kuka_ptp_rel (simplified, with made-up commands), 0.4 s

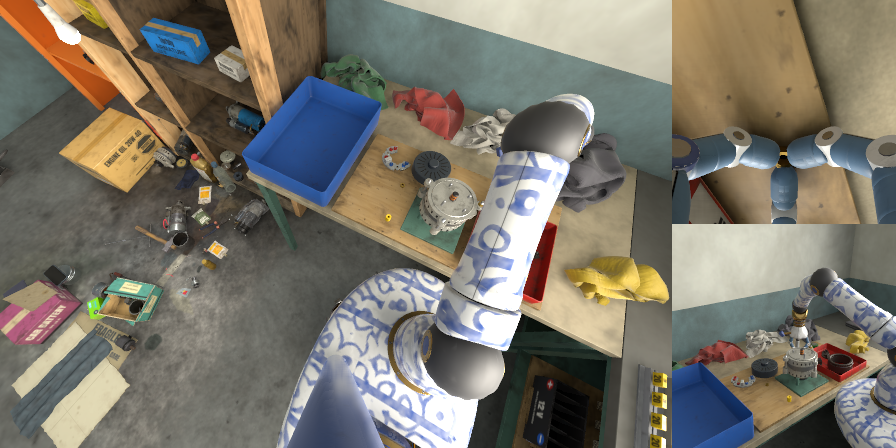R joints -13 57 -36 80 37 55 18, 605 -84 14, 0 0 -100, 64 -77 0, 9, tips 0 -12 133, 10 6 134, -11 7 133. Torso joints 510. Base. Camera -8 179 710, 35 19 -91, 48 -88 0

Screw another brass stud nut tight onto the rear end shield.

PTP_REL {A1 -0.20, A2 -0.78, A3 -0.31, A4 0.08, A5 -0.41, A6 0.65, A7 0.23}
GRIP(0.0)
SET_thumb({thumb_x 0.0, thumb_y 3.2, thumb_z -0.5})
SET_index({index_x -4.8, index_y -3.3, index_z -2.3})
SET_middle({middle_x 4.4, middle_y -1.5, middle_z -3.2})
